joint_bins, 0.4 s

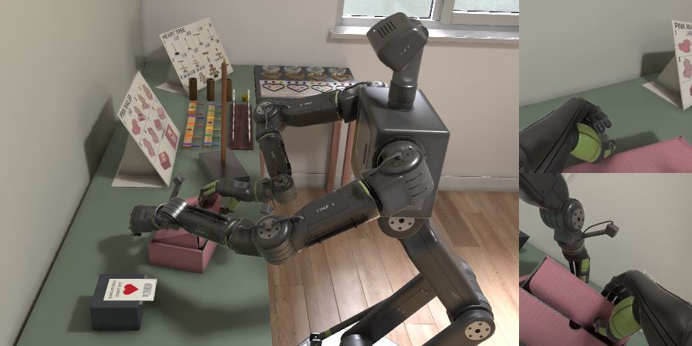R joints 72 18 -110 113 -6 -106 111, 495 -39 890, 61 -10 -79, 78 -13 62, 36, tips 15 22 124, 21 74 125, 4 74 125, -12 72 122, -27 72 109. L joints 62 14 -70 52 79 -29 28, 662 -30 847, -3 -64 -77, -99 14 -8, 21, tips 15 -30 125, 21 -66 126, 4 -65 125, -12 -66 121, -28 -68 109. Torso joints 408. Base. Camera 379 1283 1755, -1 -87 -49, -100 -1 4

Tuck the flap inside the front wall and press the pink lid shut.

132 135 143 132 163 143 121 104 128 121 129 128 132 128 128 130 128 128 131 128 128 130 128 129 129 128 129 127 127 128 70 129 129 127 128 128 128 128 128 128 128 128 128 128 128 128 128 128 128 128
